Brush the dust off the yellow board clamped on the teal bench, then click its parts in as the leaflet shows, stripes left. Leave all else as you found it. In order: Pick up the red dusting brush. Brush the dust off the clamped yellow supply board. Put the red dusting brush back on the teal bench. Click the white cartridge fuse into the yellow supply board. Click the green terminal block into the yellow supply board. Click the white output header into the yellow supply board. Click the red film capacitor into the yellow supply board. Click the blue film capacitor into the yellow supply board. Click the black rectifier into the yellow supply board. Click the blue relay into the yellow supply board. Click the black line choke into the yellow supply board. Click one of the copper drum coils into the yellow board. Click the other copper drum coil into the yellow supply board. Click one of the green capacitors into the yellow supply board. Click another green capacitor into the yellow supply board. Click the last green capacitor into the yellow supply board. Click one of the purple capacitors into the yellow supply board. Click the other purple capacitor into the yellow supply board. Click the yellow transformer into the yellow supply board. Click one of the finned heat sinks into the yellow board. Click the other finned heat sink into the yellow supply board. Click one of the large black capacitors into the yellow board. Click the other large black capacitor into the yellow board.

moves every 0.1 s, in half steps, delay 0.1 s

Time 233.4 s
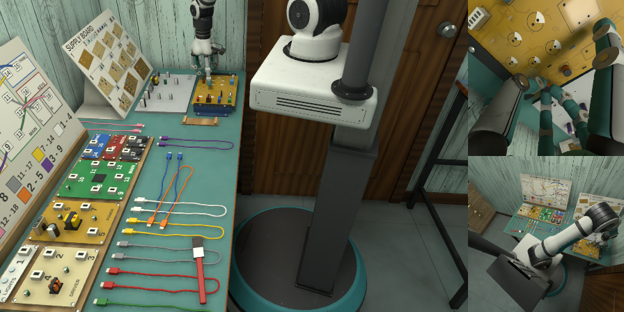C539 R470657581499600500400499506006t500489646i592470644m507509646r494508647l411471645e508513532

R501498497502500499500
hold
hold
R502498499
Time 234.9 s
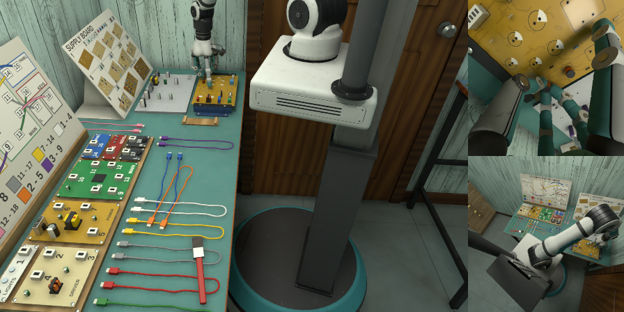C539 R470659582500600498400500506006t500489646i592470644m507509646r494508647l411471645e507515533

R502504499
R502510499
R502514499t500518487m490486489r510486489
R501516497t500521485m489485487r511485488
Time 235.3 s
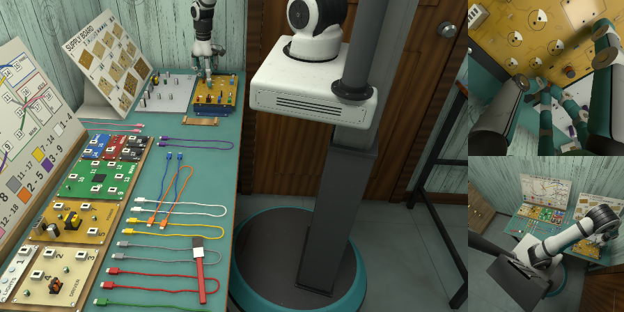C539 R470659582499600498400500506005t500489646i592470644m507509646r494508646l411471645e507516533

Rm488484487r512485488
Rm488485488r511485489
R502504496t500522485
R502498496
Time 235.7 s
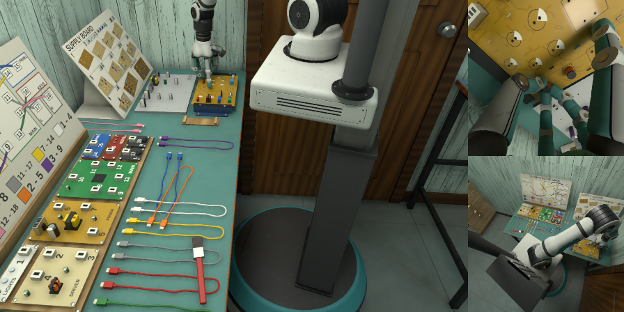C539 R470659582499600498400500506005t500489646i592470644m507509645r495507646l411471645e507516533

hold
R502500499
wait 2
Rt500512493m494492494r506492495
Rt500499500m500499500r500499500
Rm500501500r500501500
Rm500501500r500501500
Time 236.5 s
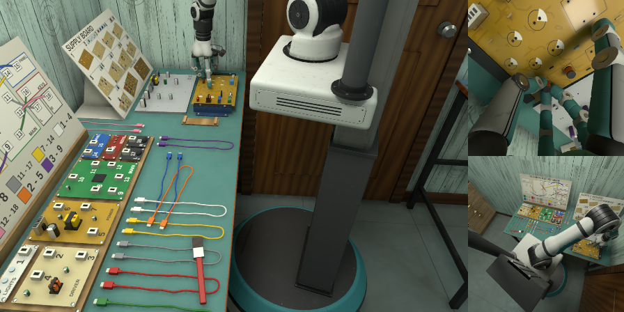C539 R470659582499600498400500506008t500487647i592470644m508509646r494508647l411471645e507515533

Rt500500499r500501499
Rm501501499r500501499
Rt500497499m502503499r498503499
Rt500497500
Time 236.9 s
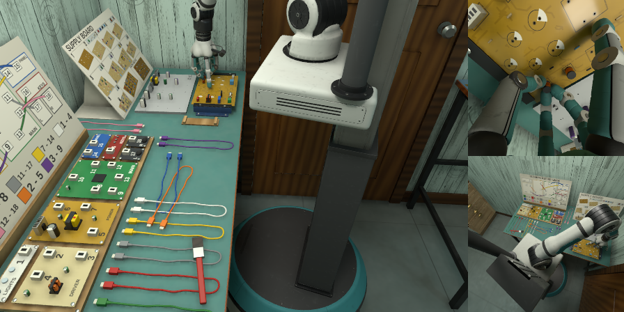C539 R470659582500600498400500506011t500486646i592470644m509511645r493510646l411471645e507516533

Ri501500499m501502500l498500499
Ri511497493m500500501r498503501l488496493
R501488497i513496492m500500501l484495491
R500470496i513496491l485495490
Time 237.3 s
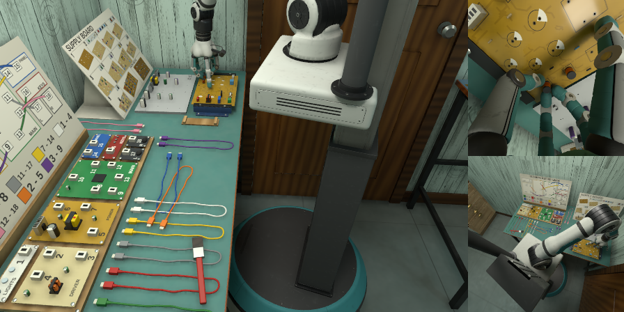C539 R470659582500600498400500506017t500484646i600467639m510513646r491513646l401468640e507515533

R491456485i511497492l488496491
R473452467i508497493m500501500l496499496
R451462443502498499500l496499497
R434480421i503499497l496499496
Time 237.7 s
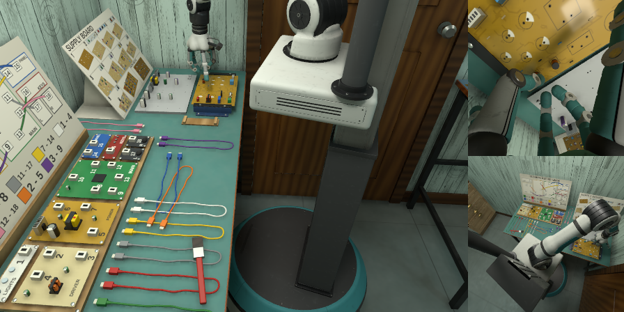C539 R464650575500600498400500506017t500484646i611464631m510514646r490514646l391465633e506508526

R424494408
R420498406500498500500l497499497
R425502410501498502500
R432510418501498502500
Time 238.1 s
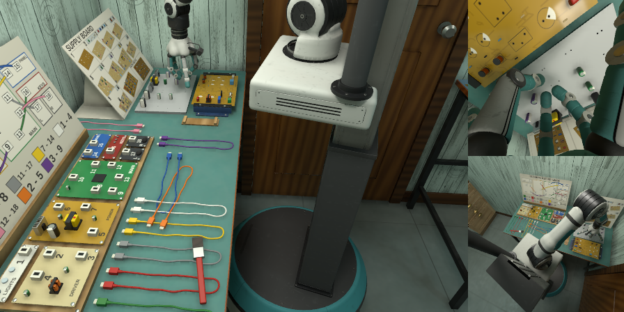C539 R447650555500600500400500504018t500484646i612464629m510514646r490514646l388464629e497507516

R451520438
R473528467
R491524489
R501512497
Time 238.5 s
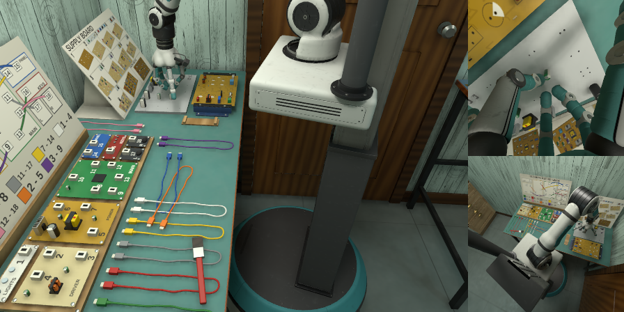C539 R440655546500600500400500504018t500484646i613463629m510514646r490514646l387464629e491511512

hold
hold
hold
hold
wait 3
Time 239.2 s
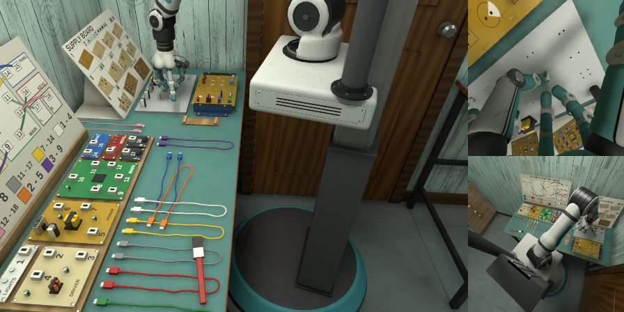C539 R440655546500600500400500504018t500484646i613463629m510514646r490514646l387464629e491511512

R501500502
hold
R503498501
hold
R503500501
R502512499
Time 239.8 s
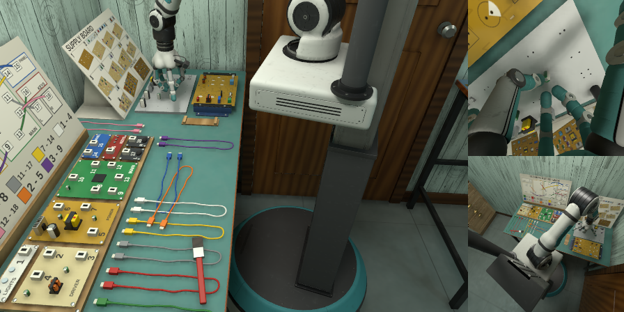C539 R440655546500600500400500504018t500484646i613463629m510514646r490514646l387464629e491511513

R502524499
R502530499502500499500
R502526499
R502516499
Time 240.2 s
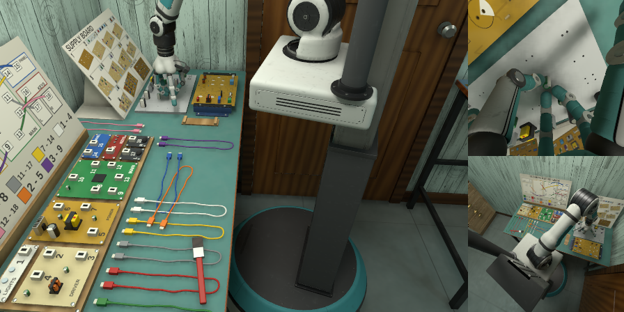C539 R440662546501600500400501504018t500484646i613463629m510514646r490514646l387464629e489515514

hold
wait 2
Rt500502500m499498500r502497500
Rt500504500m498497500r503496500
Rr503496500
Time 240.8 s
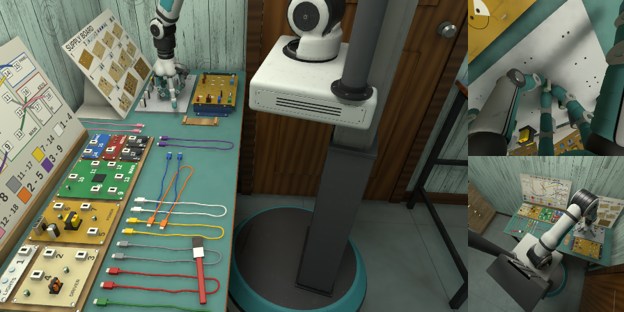C539 R440662546500600500400500504016t500485646i613463629m510513646r491513647l387464629e489516514

Rt500504501m498497501r503495500
Rt500499500m497496500r502497499
Rt500504498m498497498r503496497
Rt500513492i496501504m494491493r507490493l504501504
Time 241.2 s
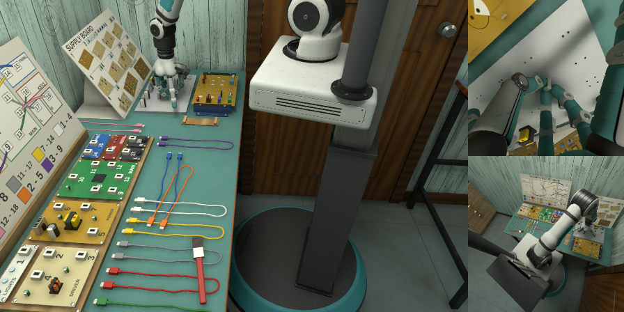C539 R440662546500600500400500504010t500486647i613463629m508511647r493509647l387464629e489516514

Rt500521486i494502505m490487488r511486488l506502505
R502488499t500522484i494502505m488485487r512484486l506502505
R502470499i494502505r512484487l506502505
R505452504t500521486i494502505l506502505
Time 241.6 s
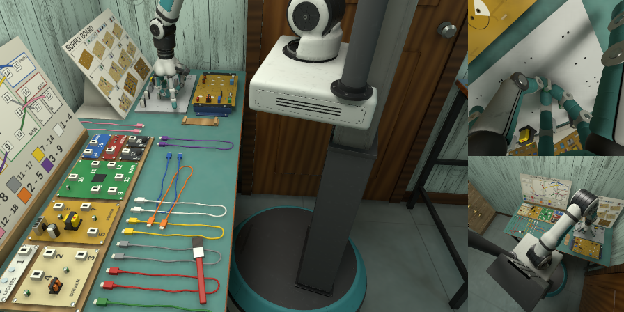C539 R440661546500600500400500504007t500489645i607465634m507510646r494508646l393465634e490514513

R513442511i494502505l506502505
R532452525i494502504m488484488l506502504
R557474548i495502503l506502504
R579490565
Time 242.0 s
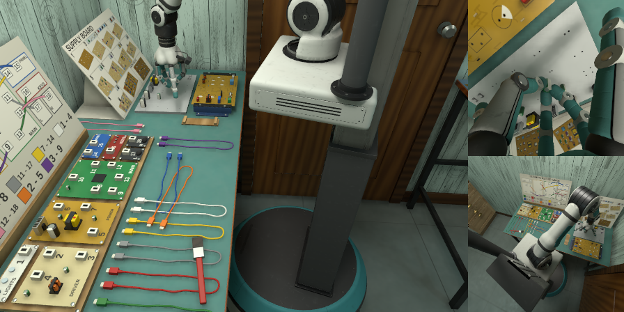C539 R444651550500600500400500504007t500489645i600468640m507510646r494509646l400468640e496507514

R592498575500502500500i495502503l505501503
R600500580i495502503
R599498583500502500500
R591500573
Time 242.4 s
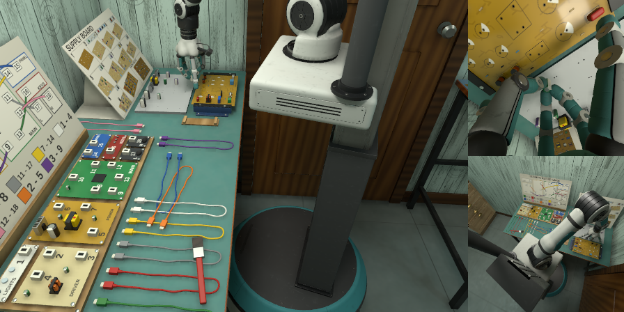C539 R464650567500600500400500505007t500489645i594470643m507510646r494509646l405469643e507505524

R577506561i497500501m488484487r511484488l501501501
R554516542
R530528522502502499500
R511526507i498501501l499500499
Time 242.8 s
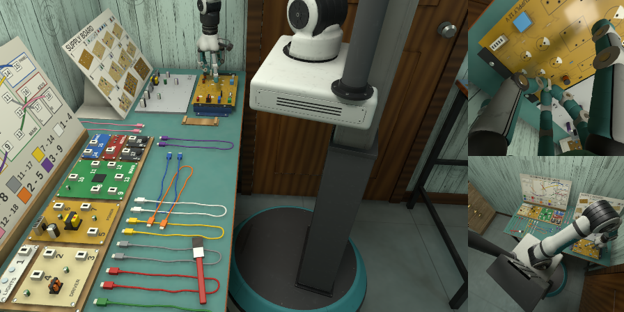C539 R479653579500600500400500506007t500489645i591470644m507510646r494509646l406470644e512508530

R503512501
hold
Rl502500501
hold
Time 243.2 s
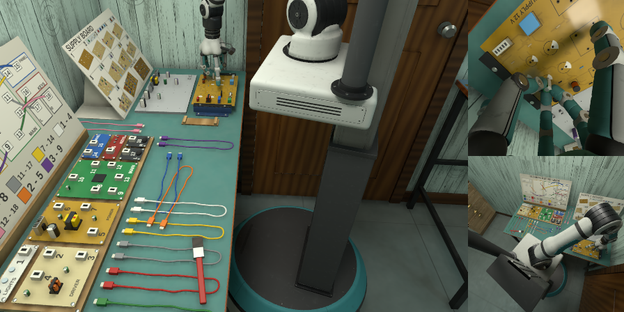C539 R479656579500600500400500506007t500489645i589471645m507510646r494509646l405469643e512509531

hold
hold
hold
R501498497
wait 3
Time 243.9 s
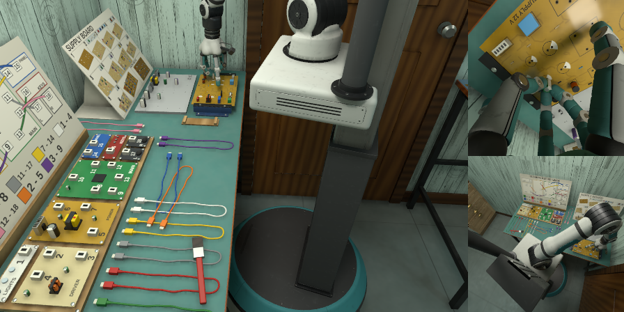C539 R479656579500600500400500506007t500489645i589471645m507510646r494509646l408470644e512509531

R502500499498500501500
R501502502
R501504502
R502504499
R502502499
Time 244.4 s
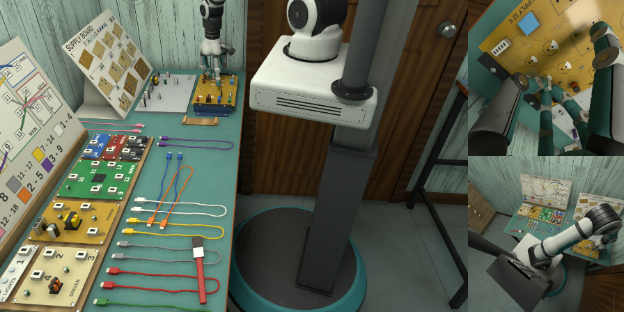C539 R479657579500600499400500506007t500489645i589471645m507510646r494509646l408470644e512510532

R502502499
hold
hold
hold
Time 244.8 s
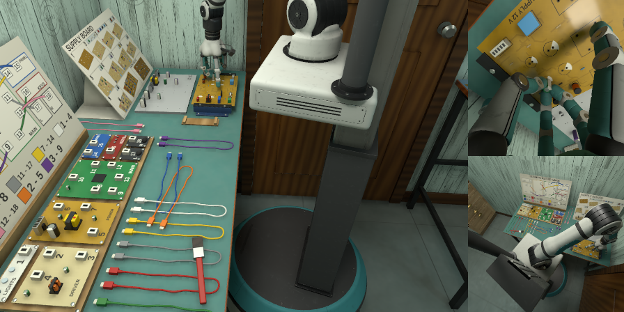C539 R479657579500600499400500506007t500489645i589471645m507510646r494509646l408470644e512510532

R502506499
R502510499
R501514497
R501516497
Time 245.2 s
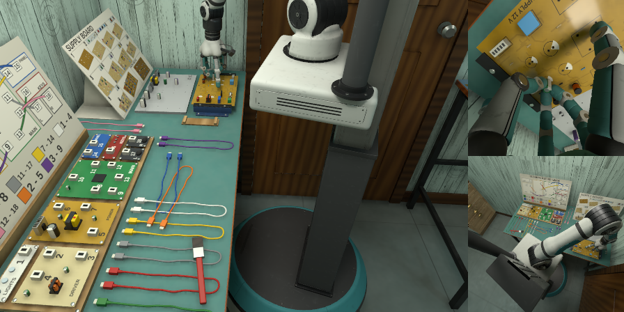C539 R479658580499600500400499506006t500489645i589471645m507510645r494508646l408470644e511511532

hold
Rm489485488r512484487
R502508496
R502500496
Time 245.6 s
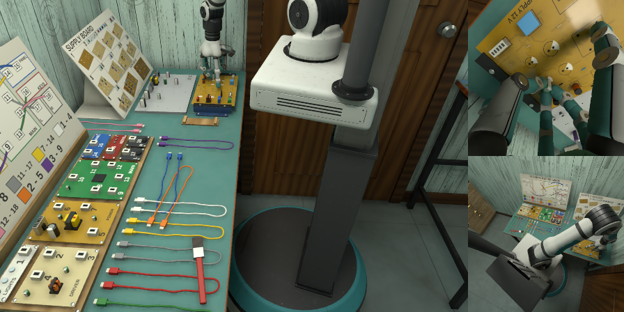C539 R479658580499600500400499506007t500489645i589471645m507510645r494508646l408470644e511511532

hold
hold
hold
R502498499
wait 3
Rt500513492m493490493r507490492
Rt500502499m499498499r501498499
Rt500499500m500501500r500501500
hold
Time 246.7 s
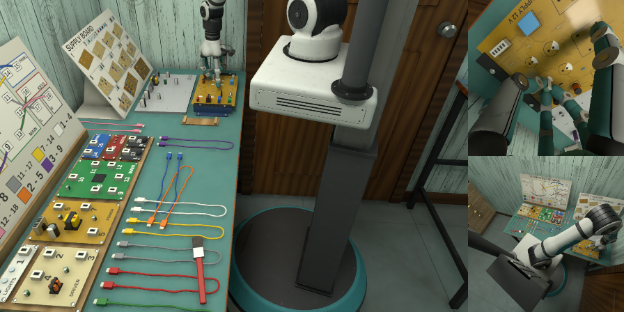C539 R479657580500600499400500506009t500488646i589471645m508511646r494509646l408470644e511511532

Rt500500499m500500499r500500499
Rt500499499m500500499r500500499
Rt500498500m501501500r499501500
Rt500498500m501501500
R501492497t500499500r499501500
R500476496i502500499l499500499
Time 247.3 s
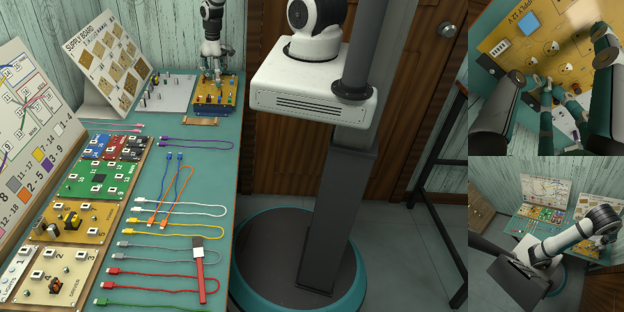C539 R479657579500600499400500506014t500485646i589471645m509513646r492511646l408470644e512510532

R489462490i507498497r499502500l494498497
R468454477t500499500i513496492r498502500l488496492
R441458461t500499501i513495492m500501501l488496492
R415476444500498500500t500499501i512496492
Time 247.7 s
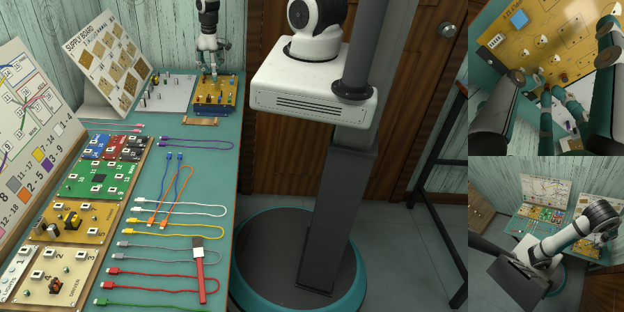C539 R472649575500600500400500506016t500484646i601468639m510513646r491513646l399467639e510505526

R400492434t500499501i511496491l494498495
R397500429500498500500l491497492
R397498429
R397496429i503499498
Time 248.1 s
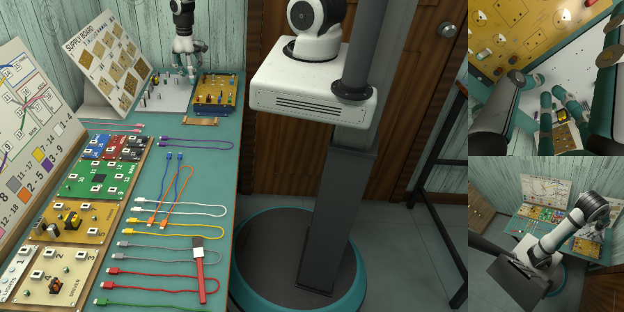C539 R450648560500600500400500505017t500483647i608465633m510514647r490513646l391464633e499507517

R400502434
R411514442498498501500i504499496l497499497
R434524456l497499497
R464532475
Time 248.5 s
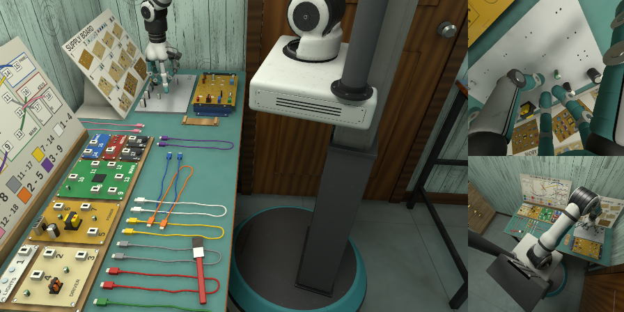C539 R430651548501600500400501504018t500483647i612464630m510514647r490513646l389464631e489513511

R488530491501500502500
R499516498
hold
hold
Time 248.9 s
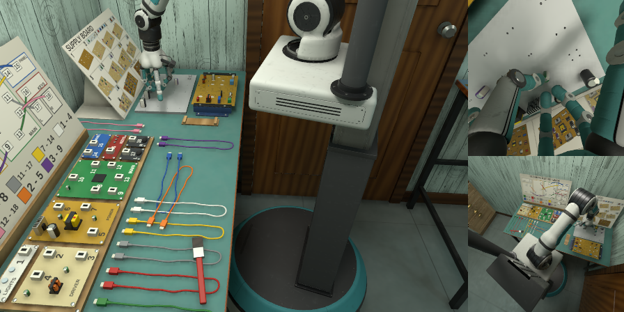C539 R428655546500600500400500504018t500483647i613464629m510514647r490513646l389464631e487516511

hold
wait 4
R503500501
hold
R501498502
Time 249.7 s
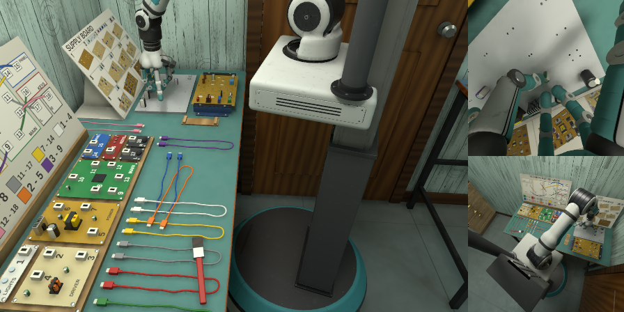C539 R428655547500600500400500504018t500483647i613463629m510514647r490513646l389464631e487516512

hold
hold
R502510499
R502522499
R502530499
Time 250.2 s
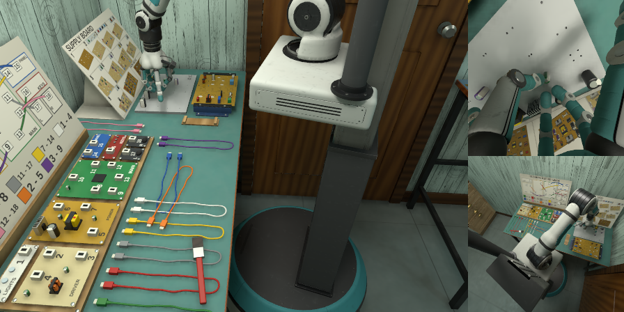C539 R428658547500600500400500504018t500483647i613463629m510514647r490513646l389464631e486518512

R501528502
R501518502
hold
R502500499
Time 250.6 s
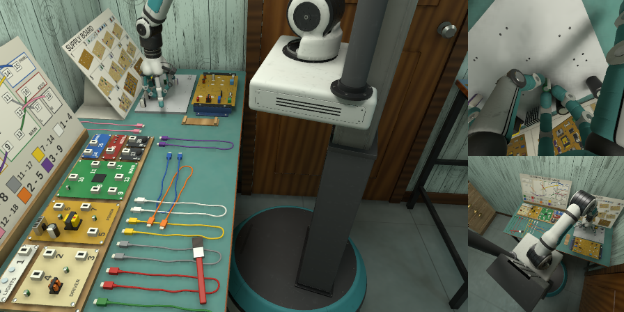C539 R428662547500600500400500504018t500483647i613463629m510514647r490513646l389464631e484521513

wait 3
Rt500503500m499497500r501499501l498500498
Rt500505500m497496500r502497501
Rt500505500m497496500r503496500
Rt500505500m497495500r504495500l498499498
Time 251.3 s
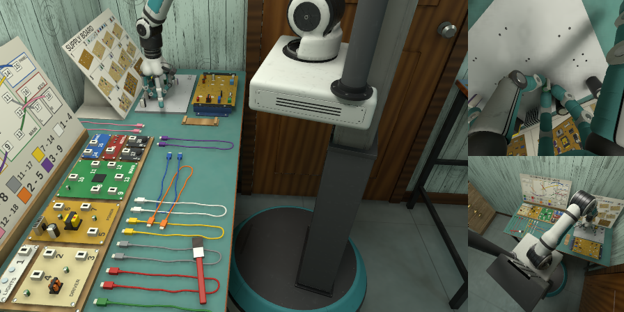C539 R428662547500600500400500504012t500487647i613463629m508512647r491512647l389464631e484521513

Rt500501499m499499499r501498499
Rt500508495i498500502m495493495r505494495l499499499
Rt500517489i495502504m491487490r509488490l502501502
Rt500523484i494502505m487483486r513483486l505502505
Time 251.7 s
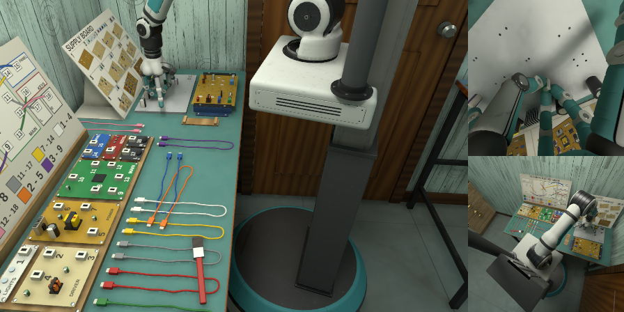C539 R428662547500600500400500504009t500488647i612464630m507510647r492510647l389464631e484521513

R503490501i494502505r512484487l508503506
R503472501i494502505l507502506
R505454501i494502505l506502505
R513442506i494502504l506502504
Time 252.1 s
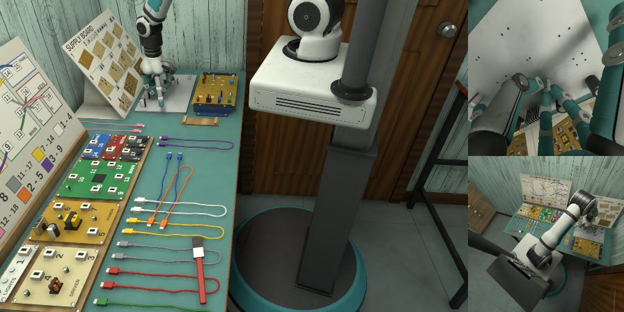C539 R428658547500600500400500504007t500489646i604466636m507510646r493510646l396466637e486517512

R535448516i494502504l504501503
R566470535i493502504l501500501
R593490549i493502504
R610498558i493502504
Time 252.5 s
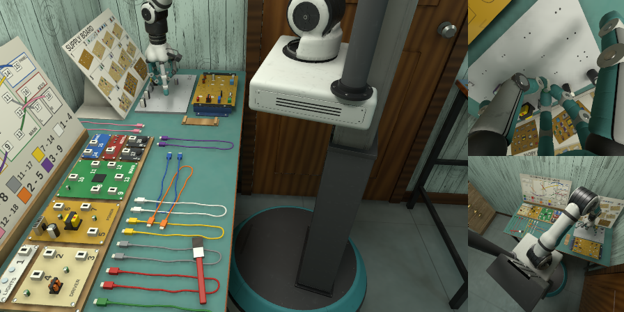C539 R438650552500600500400500504007t500489646i597469641m507510646r493510646l402468641e494509515

R616498561500502500500i494502503
R618500560
R618500560
R616498561
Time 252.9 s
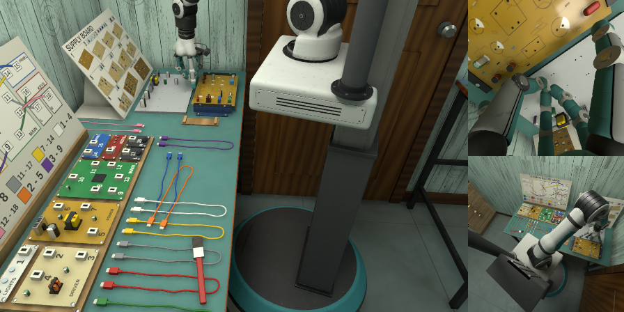C539 R463650565499600500400499505007t500489646i590471645m507510646r493510646l402468641e507505523

R611500557
R597504549
R573512535502502499500
R542526519
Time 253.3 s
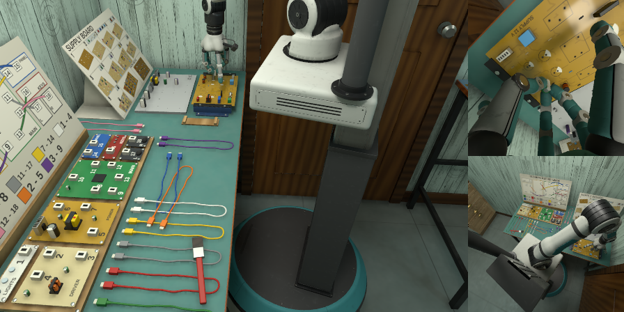C539 R486651577499600500400499505007t500489646i590471645m507510646r493510646l402468641e517504529

R516530507
R505518501
hold
hold
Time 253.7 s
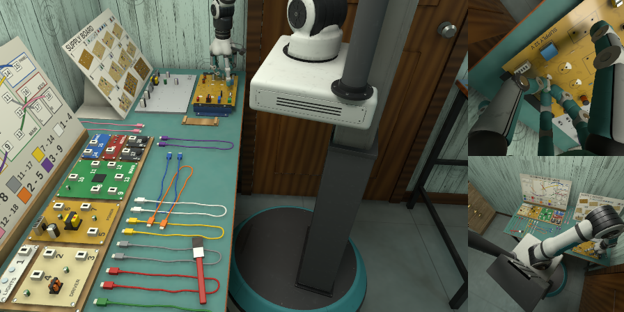C539 R489656579500600500400500506007t500489646i590471645m507510646r493510646l402468641e517507532

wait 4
R501498497
hold
hold
R501500497498500501500
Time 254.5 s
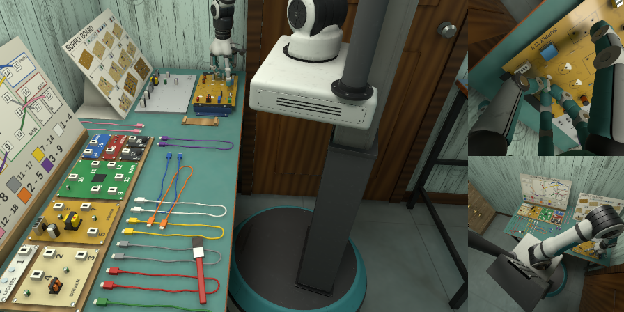C539 R489656579500600500400500506007t500489646i590471645m507510646r493510646l402468641e517507532

R501500497497500502500
R502502499
R502504499
R501504497
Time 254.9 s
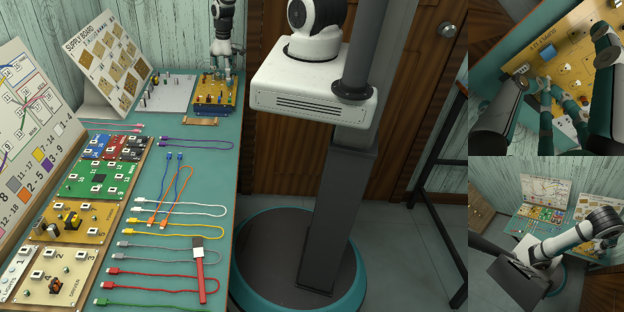C539 R489656579499600499400499506007t500489646i590471645m507510646r493510646l402468641e517507532

R501504497
hold
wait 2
R503506498
hold
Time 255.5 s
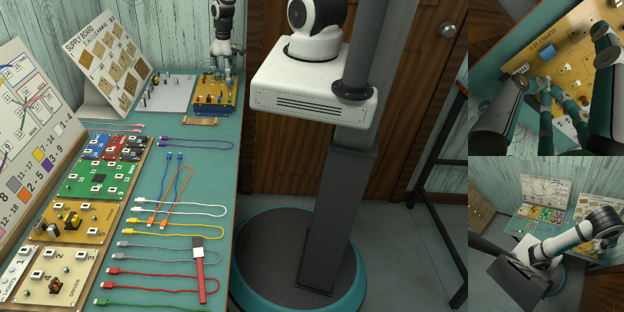C539 R489657578499600499400499506007t500489646i590471645m507510646r493510646l402468641e517508533

R501502497
hold
R502502496
R502498496
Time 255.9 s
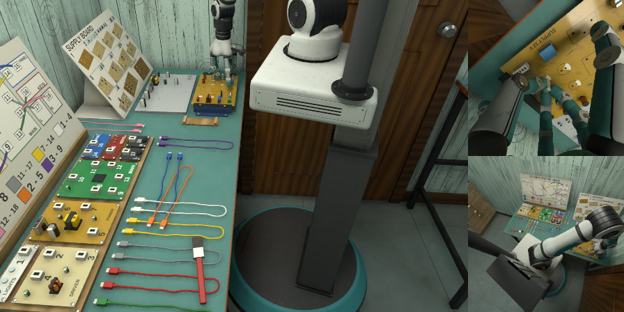C539 R489657578499600499400499506007t500489646i590471645m507510646r493510646l402468641e517507532

R499498498
Rt500520486m487483486r513485487
R501496502
R501498502
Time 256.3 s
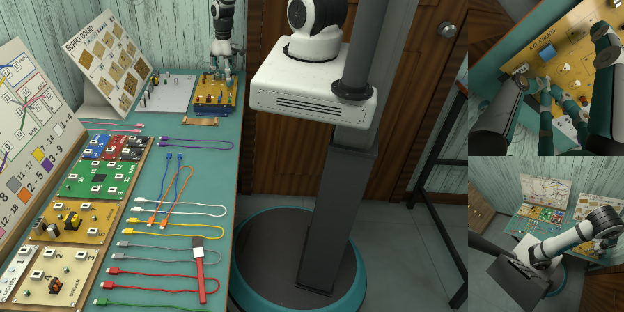C539 R489656578499600499400499506007t500489646i590471645m507510646r493510646l402468641e517507532

R501500502
R502504499
R502504499
hold
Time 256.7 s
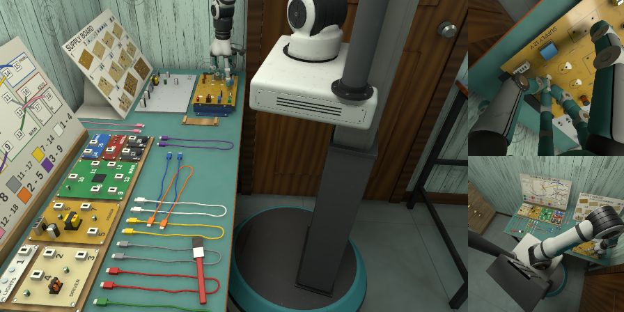C539 R489657579499600499400499506007t500489646i590471645m507510646r493510646l402468641e517508533

R502504496
R505502497
R507500496
hold
